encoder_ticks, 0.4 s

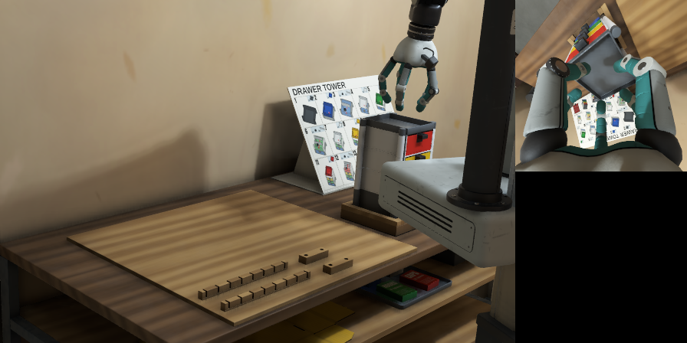R joints 15 27 92 5 55 -41, 643 -133 1100, 13 4 -99, 91 39 14, 65, tips 0 -39 147, 41 -14 148, 24 33 147, -24 33 147, -41 -13 147. Torso joints 745. Base. Camera -932 890 1447, 89 -37 -28, -37 -93 5
2216,2351,3096,2107,2670,1584,65,0,-39,147,41,-14,148,24,33,147,-24,33,147,-41,-13,147,745,0,0,2048

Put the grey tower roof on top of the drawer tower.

2260,2261,3182,2063,2730,1566,100,0,-59,147,57,-18,147,35,48,147,-35,48,147,-57,-19,147,745,0,0,2048
